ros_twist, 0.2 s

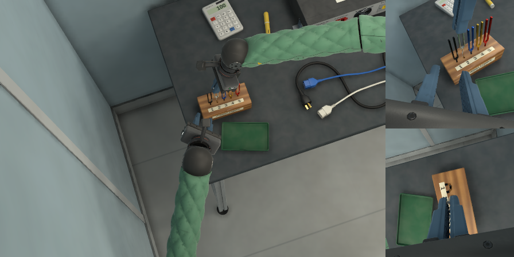R 837 -404 167, 24 23 -94, 69 -72 0, 4. L 822 -287 182, 33 -74 -58, -92 -12 -36, 30. Camera 475 179 1757, 22 -26 -94, -89 -45 -8

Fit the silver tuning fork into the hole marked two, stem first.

right_twist: {linear: {x: -0.002, y: -0.001, z: -0.016}, angular: {x: 0.00, y: 0.00, z: 0.00}}
right_gripper: {position: 0.000}
left_twist: {linear: {x: 0.000, y: 0.000, z: 0.000}, angular: {x: 0.00, y: 0.00, z: 0.00}}
left_gripper: {position: 0.030}
